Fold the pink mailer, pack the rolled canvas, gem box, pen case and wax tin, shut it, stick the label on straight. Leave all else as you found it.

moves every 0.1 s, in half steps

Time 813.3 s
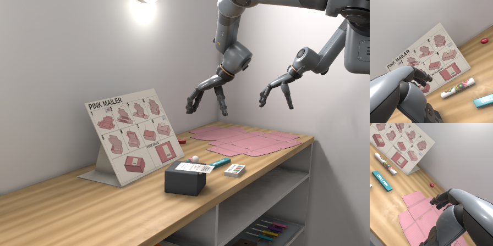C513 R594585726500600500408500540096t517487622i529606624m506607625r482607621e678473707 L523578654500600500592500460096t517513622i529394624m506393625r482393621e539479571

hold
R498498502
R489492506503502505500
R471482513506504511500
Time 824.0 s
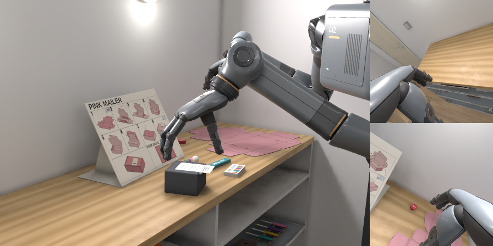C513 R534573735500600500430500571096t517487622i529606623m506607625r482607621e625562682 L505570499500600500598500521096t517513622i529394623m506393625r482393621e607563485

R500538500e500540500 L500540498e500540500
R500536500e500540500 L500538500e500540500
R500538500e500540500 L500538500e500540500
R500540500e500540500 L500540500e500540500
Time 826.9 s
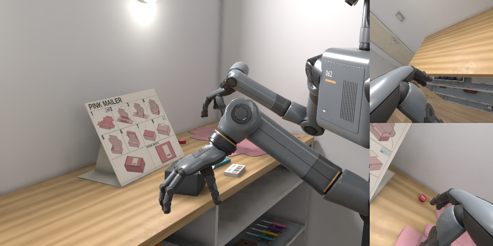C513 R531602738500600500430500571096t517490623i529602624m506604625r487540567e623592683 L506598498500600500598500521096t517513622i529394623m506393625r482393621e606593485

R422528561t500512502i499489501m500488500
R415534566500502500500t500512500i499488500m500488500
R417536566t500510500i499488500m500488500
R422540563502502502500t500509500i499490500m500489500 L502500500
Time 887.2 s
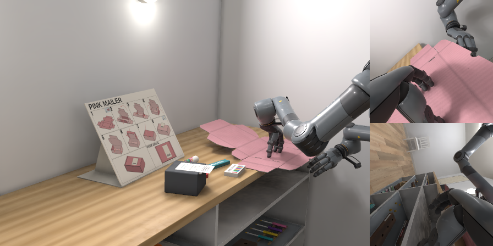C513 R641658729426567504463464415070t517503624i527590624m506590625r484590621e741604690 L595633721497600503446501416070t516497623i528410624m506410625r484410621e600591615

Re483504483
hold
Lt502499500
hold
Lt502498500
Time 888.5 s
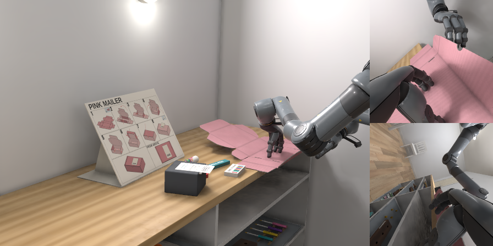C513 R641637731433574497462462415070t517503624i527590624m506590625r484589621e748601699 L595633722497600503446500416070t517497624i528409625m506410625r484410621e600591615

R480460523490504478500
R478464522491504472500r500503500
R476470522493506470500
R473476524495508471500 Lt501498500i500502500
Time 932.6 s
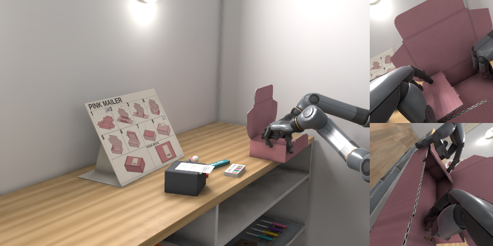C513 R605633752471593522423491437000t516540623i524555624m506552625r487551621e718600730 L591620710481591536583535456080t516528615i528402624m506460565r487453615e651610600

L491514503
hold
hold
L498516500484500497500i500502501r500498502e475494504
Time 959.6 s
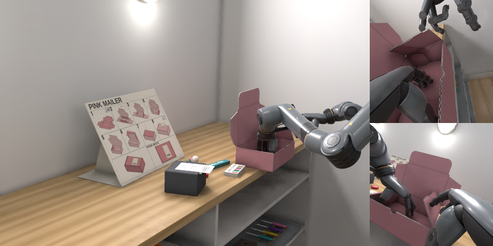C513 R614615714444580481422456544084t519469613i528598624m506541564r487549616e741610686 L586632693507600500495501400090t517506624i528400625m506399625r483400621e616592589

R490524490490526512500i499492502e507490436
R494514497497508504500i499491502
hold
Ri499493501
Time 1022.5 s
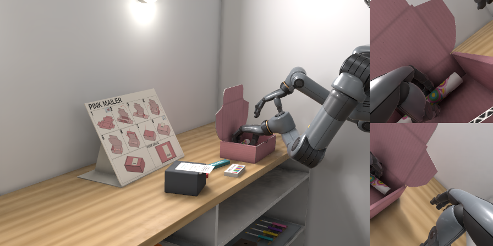C513 R597608776497600502408497540096t517487622i529606623m506607625r482607621e698602745 L563630733463590521579543456023t517472623i525431625m506433625r486434621e602603621

Lt500503500i500498500m500497500r500497500
Lt500505500i500497500m500496500r500497500
Lt499506500m500496500
Lt499507501
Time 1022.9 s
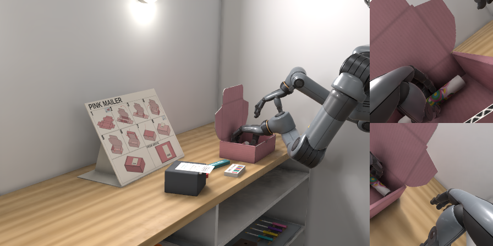C513 R597608776497600502408497540096t517487622i529606623m506607625r482607621e698602745 L563630733463590521579543456028t517473622i526428625m506429624r485431621e602603621

Lt499507501
hold
Lt500507501
L500500500m500497500
L501490496t500508501
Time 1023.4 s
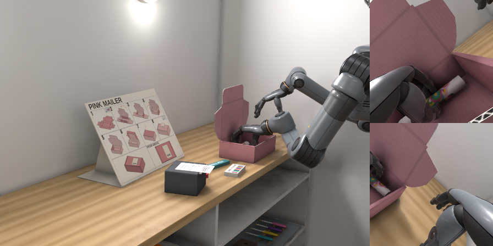C513 R597608776497600502408497540096t517487622i529606623m506607625r482607621e698602745 L563630733463590521579543456030t517475623i526428625m506429624r485430621e602603621

L503474492497498495500
L512446492489498482500t500501500m500499500
L520420491481500468500t500497500m500501500r500498500
L524408488477500459500e483482552
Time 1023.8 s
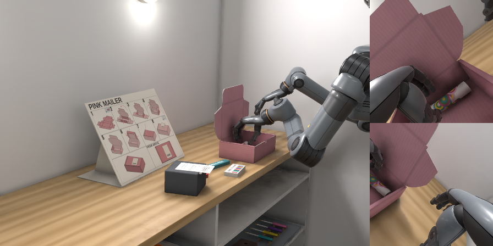C513 R597608776497600502408497540096t517487622i529606623m506607625r482607621e698602745 L566620730475596514584529454036t517480623i526428625m506427624r485430621e602603624

L524416488477500459500t500498500e462470552
L516448493486500475500r500499500e469474535
L505482497494500491500
hold
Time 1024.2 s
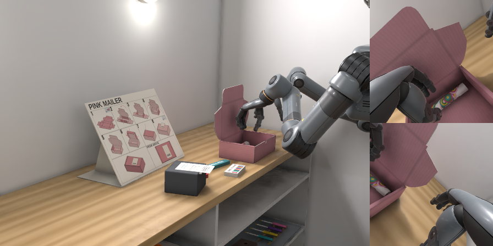C513 R597608776497600502408497540096t517487622i529606623m506607625r482607621e698602745 L570608728494600503587507452034t517478623i526428625m506428624r485428621e596598631

hold
hold
hold
hold
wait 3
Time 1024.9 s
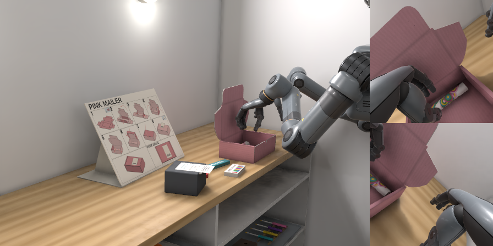C513 R597608776497600502408497540096t517487622i529606623m506607625r482607621e698602745 L570608728494600503587507452034t517478623i526428625m506428624r485428621e596598631

hold
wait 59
L488496453500498498500t500505500i500496500m500496500r500495500
L477492404499496496500t500510500i501490500m500491500r499490500
L472492383497496495500t500515500i501485500m500486500r499486500
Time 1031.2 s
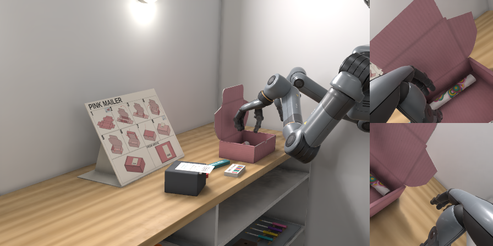C513 R597608776497600501408497540096t517487622i529606623m506607625r482607621e698602745 L566607715496600503588505453046t517484623i526422625m506422624r485422621e597600623

L471492381497498495500t500513500i501487500m500487500r499487500
L472492383497498493500t500509500e510504408
L472492387497496493500e512498411
L465492390495494493500
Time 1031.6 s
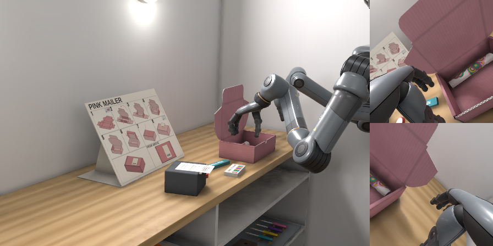C513 R597608776497600501408497540096t517487622i529606623m506607625r482607621e698602745 L560606690500600501589500455067t517495623i527412625m506411624r484411621e600601603

L459494391493494493500
L453506400494492491500
L450520416494492489500
L465552447495494493500
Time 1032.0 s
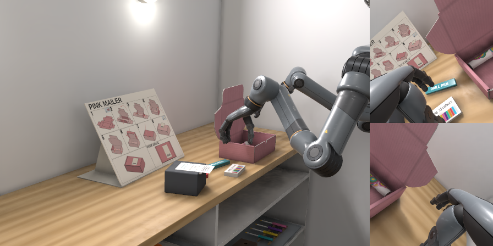C513 R597608776497600502408497540096t517487622i529606623m506607625r482607621e698602745 L552607671507600498591493460068t517496623i527411625m506411624r484411621e604600590

L482576476
L495556493
L500520498
L502502500500500500500
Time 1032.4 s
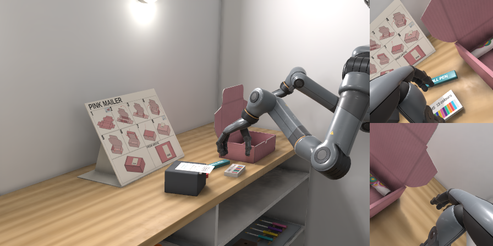C513 R597608776497600502408497540096t517487622i529606623m506607625r482607621e698602746 L549618668508600497592492461068t517496623i527411625m506411624r484411621e609600586

hold
hold
hold
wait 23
L500534500
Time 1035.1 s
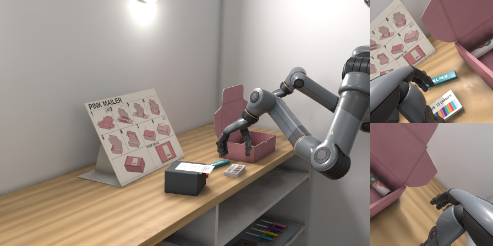C513 R597608776497600502408497540096t517487622i529606623m506607625r482607621e698602746 L549619668508600497592492461068t517496623i527411625m506411624r484411621e609600586

L500568498
L500574498
L500558498
L500532498
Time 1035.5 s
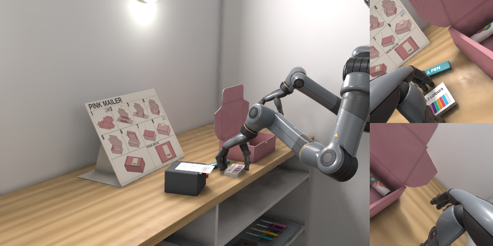C513 R597608776497600502408497540096t517487622i529606623m506607625r482607621e698602746 L549632668508600497592491461068t517496623i527412625m506411624r484411621e614601584

L500510500
hold
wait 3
Li500498499
hold
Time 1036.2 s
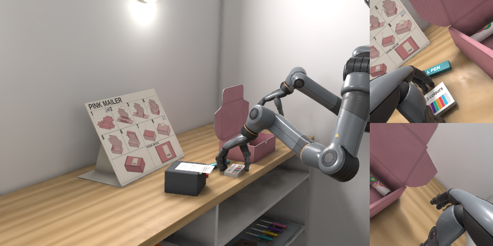C513 R597608776497600502408497540096t517487622i529606623m506607625r482607621e698602745 L549633668507600497592492461067t517496623i527412625m506411624r484411621e614602584

Lm500499501
Li500499500
Lt500496500i499505501m500502501r500503500
Lt500491500i499511500m500508500r501509500
Lt500487500i499513500m500512500r501512500
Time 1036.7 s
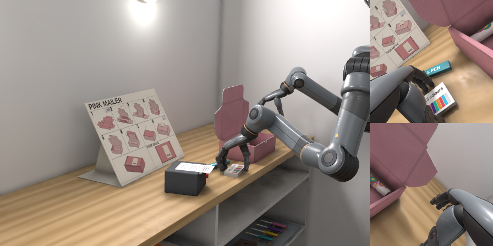C513 R597608776497600502408497540096t517487622i529606623m506607625r482607621e698602746 L549633668507600497592493461062t517492623i527415625m506413625r484414621e614602584

Lt500488500i499511500m500512500r501512500
Lt500496500i500505500m500505500r500505500
Lt500502500i500500501m500499500r500505500
Lt501496500i500502500m500500499r500500501
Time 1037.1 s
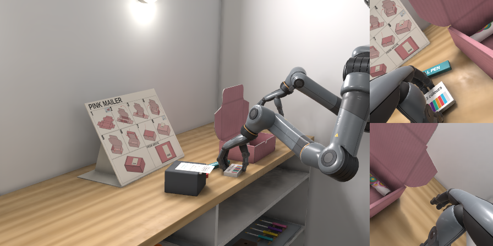C513 R597608776497600502408497540096t517487622i529606623m506607625r482607621e698602746 L549633668507600497592492461048t516487624i526422625m506422625r485424621e614602584

Lt501490499i500505499m500502499r500501500
Lt501486499i499507499m500504500r500502500
Lm500503500r500503499
Lt500487498i499509499m500505500
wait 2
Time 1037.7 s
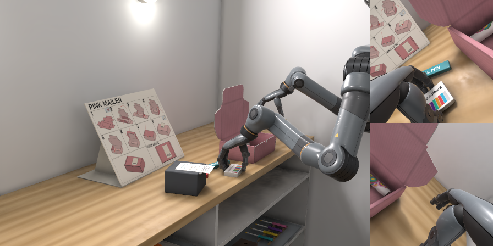C513 R597608776497600502408497540096t517487622i529606623m506607625r482607621e698602746 L549633668507600497592492461045t517484624i526422625m506423624r485424621e614602584

hold
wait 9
L502452498e479492502
L502404502e463490512
L499386514e450492528
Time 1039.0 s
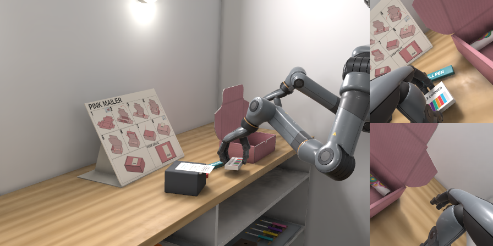C513 R597608776497600502408497540096t517487622i529606623m506607625r482607621e698602745 L549623668508600497592492461045t517485623i526423625m506423625r485424621e611600585

L502402533
L504436566498506500500
L509470597498512500500
L521490611500510500500
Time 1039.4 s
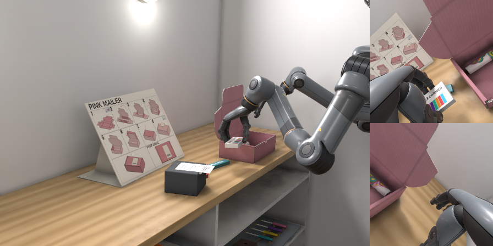C513 R597608776497600502408497540096t517487622i529606623m506607625r482607621e698602746 L550609681508600496590491457045t516485623i526423625m506423625r485424621e599600598

L534498614502508500500
L549500612500508500500
L555500610500508500500
L555506603502506500500
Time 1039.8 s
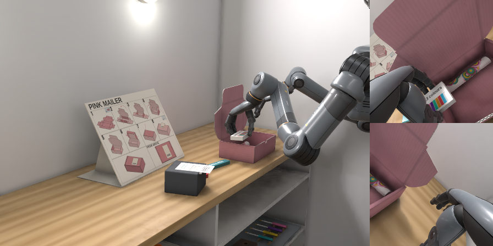C513 R597608776497600502408497540096t517487622i529606623m506607625r482607621e698602746 L558608703508600495588491452045t516485623i526423625m506423625r485424621e594599618

L550518592502506500500
L535548563e508500532
L518576534e512506500
L506586511
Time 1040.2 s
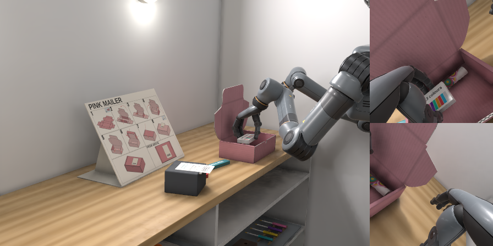C513 R597608776497600502408497540096t517487622i529606623m506607625r482607621e698602745 L568618721507600495586491450045t516485623i526423625m506423625r485424621e596599626

L502580500
L499562496
L500542498
L501536496
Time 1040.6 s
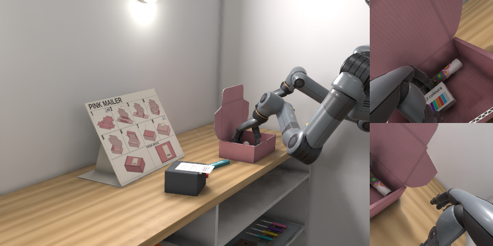C513 R597608776497600502408496540096t517487622i529606623m506607625r482607621e698602745 L568628722505600497586495449045t516485623i526424624m506424624r485425621e599601623

hold
hold
hold
hold
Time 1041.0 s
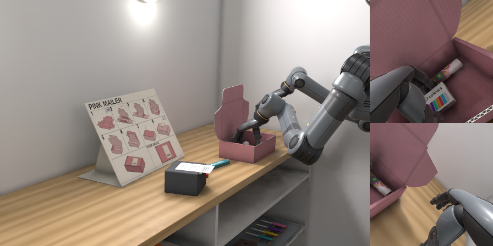C513 R597608775497600502408496540096t517487622i529606623m506607625r482607621e698602745 L568629722503600498586497450045t516486623i526424624m506425623r485425621e599601623

hold
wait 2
Lt501489499i500505499m500502500r500501500
Lt500496500i500502500m500501500
Lt500501500i500499500m500499500r500499500
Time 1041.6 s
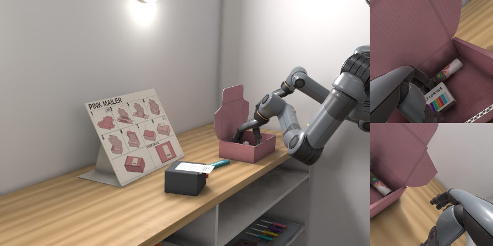C513 R598608776497600502408496540096t517487622i529606623m506607625r482607621e698602745 L568629722502600498586497450045t516486624i526424624m506425623r485425621e599601623

Lt500501500i500498500m500498500r500498500
Lt500501500i500497500m500497501r500497500
Lt500501500i500496500m500496501r500497500
Lt500504500i501492500m500492502r499493500
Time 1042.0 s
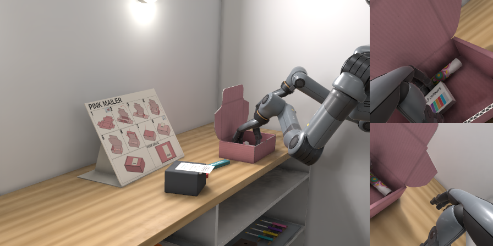C513 R598608775497600502408496540096t517487622i529606623m506607625r482607621e698602745 L568629722503600498586497450049t516489624i526423624m506424622r485422621e599601623

Li501490501m500490503r499493500
Lt501502500i501489500m500489503
Li501489500m500489503r499494500
Li501490500m500489503r500495501
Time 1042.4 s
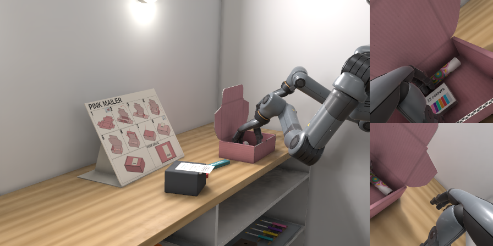C513 R598608775497600502408496540096t517487622i529606623m506607625r482607621e698602745 L569629721503600498586497450058t517492624i527416625m506418623r484416621e599601623

Lt500499500i501491500m500489504r500495501
Li500499500r500499500
Li500504500m500497501r500502500
Li500505500
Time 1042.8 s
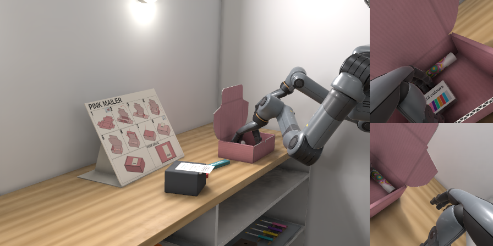C513 R597608776497600502408497540096t517487622i529606623m506607625r482607621e698602745 L568631722505600497586494449062t517491624i527413625m506412626r484414621e599602623

L498498498m500498500
L498482500m500499500
L498450500m500502499
L498422500m500504499
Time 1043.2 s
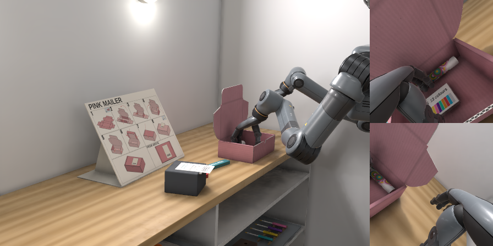C513 R597608776497600502408497540096t517487622i529606623m506607625r482607621e698602745 L568624721507600496586492450061t517491624i527415625m506412625r484415621e598601624

L500402498m500504499e477482526
L502402500e475478528
L502438500
hold
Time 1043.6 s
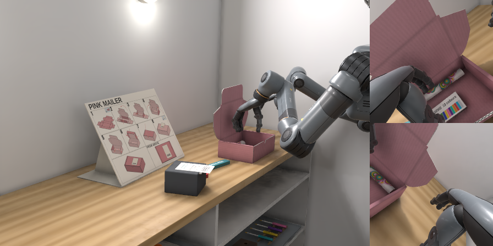C513 R597608776497600502408497540096t517487622i529606623m506607625r482607621e698602745 L568608721507600496586492450059t517491624i527415625m506415625r484415621e594597629

hold
hold
L500500500
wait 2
L498502502
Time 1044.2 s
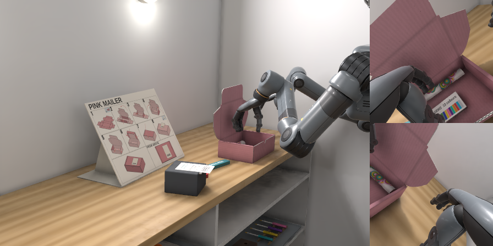C513 R597608776497600502408497540096t517487622i529606623m506607625r482607621e698602745 L568608721507600496586491449059t517491624i527415625m506415625r484415621e594597629

hold
L500500500
hold
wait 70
L475498457500502500500t500499500i500502500m500502500r500502500
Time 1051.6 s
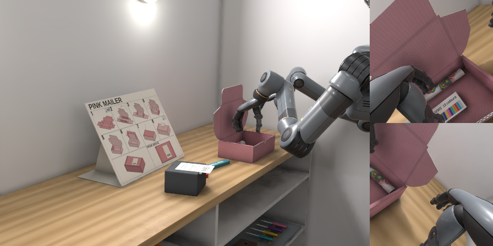C513 R597608776497600502408497540096t517487622i529606623m506607625r482607621e698602745 L568608722507600496586492449059t517491624i527415625m506415625r484415621e594597629

L448496414502504500500t500495500i500505500m500505500r500505500
L436494393502506502500m500505500
L438492393502506502500t500495500i500505500m500505500r500505500
L439492398502506502500t500499500i500501500m500501500
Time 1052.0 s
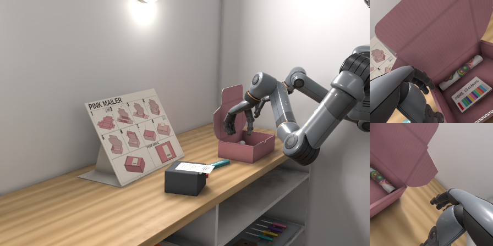C513 R597608776497600502408497540096t517487622i529606623m506607625r482607621e698602745 L555607701506600497584493446050t517487624i527420625m506420625r484420621e594599611

L440494402502506502500t500495500i500503500m500502500
L436494403502504502500t500501500i500501500m500501500
L434494413502506502500t500495500i500504500m500502500
L440500459503512507500t500501500i500501500m500501500
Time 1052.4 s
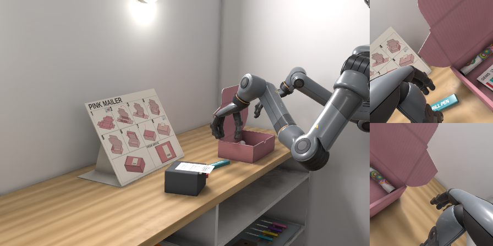C513 R597608776497600501408497540096t517487622i529606623m506607625r482607621e698602745 L543606682504600498582495443046t517485624i526422625m506422625r485422621e596597595

L450514507504518509500i500499500
L467552527t500501500i500499500
L484582520502504502500i500499500
L499562508
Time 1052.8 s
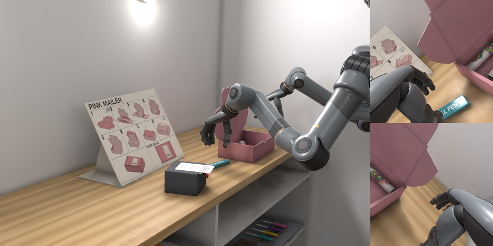C513 R597608776497600501408497540096t517487622i529606623m506607625r482607621e698602745 L534616683500600500576500435046t517484624i526422625m506422625r485422621e597597594

L502522500
hold
hold
hold
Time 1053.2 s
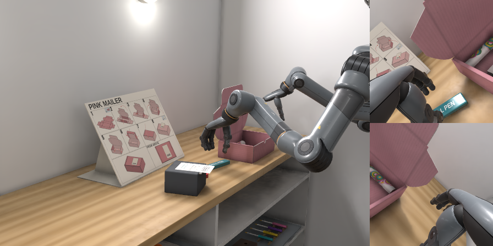C513 R597608776497600502408497540096t517487622i529606623m506607625r482607621e698602745 L534619683500600500576500435046t517484624i526422625m506422625r485422621e598598594

hold
hold
hold
hold
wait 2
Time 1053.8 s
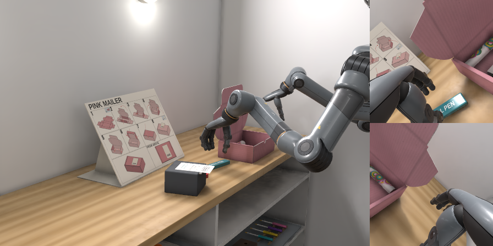C513 R597608776497600502408497540096t517487622i529606623m506607625r482607621e698602745 L534619683500600500576500435046t517484624i526422625m506422625r485422621e598598594

hold
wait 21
L502534500
L502568500500502500500
L502574498
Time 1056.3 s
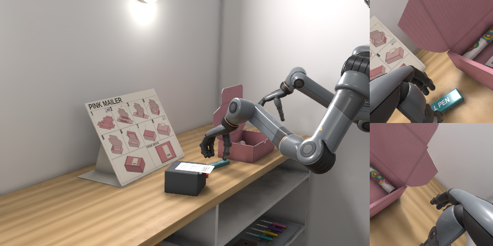C513 R597608776497600502408497540096t517487622i529606623m506607625r482607621e698602745 L534626683500600500576500435046t517484624i526422625m506422625r485422621e600599594

L500558500e511506494
L500532500500500500500
L502510500
hold
Lm500499500
